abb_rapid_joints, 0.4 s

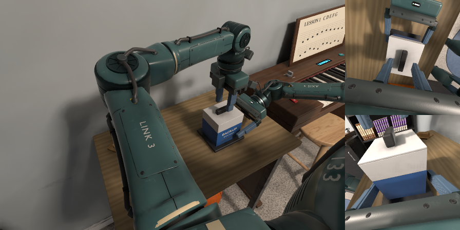R joints 66 39 -87 77 -30 57 -96, 478 -44 47, -17 92 -34, 98 18 0, 110. L joints 104 10 -98 82 104 -86 171, 472 -11 159, 1 0 -100, -98 -18 -1, 43. Torso joints 332. Base. Camera 60 250 553, 72 -15 -68, -28 -96 -8
T_ROB_R: MoveAbsJ [65.7,38.8,-86.5,77.5,-30.3,57.1,-95.8], vmax, fine, tool0;
T_ROB_R: g_MoveTo 109.9;
T_ROB_L: MoveAbsJ [104.1,10.1,-98.2,81.6,104.2,-86.4,170.5], vmax, fine, tool0;
T_ROB_L: g_MoveTo 43.3;
Set_torso [332.5];
Set_base [0.0,0.0,0.0];

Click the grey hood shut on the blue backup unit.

T_ROB_R: MoveAbsJ [70.4,45.1,-86.7,77.1,-27.3,64.5,-95.5], vmax, fine, tool0;
T_ROB_L: MoveAbsJ [109.5,9.3,-93.9,77.5,108.5,-93.2,168.6], vmax, fine, tool0;
T_ROB_L: g_MoveTo 70.3;
Set_base [-0.1,0.0,0.0];
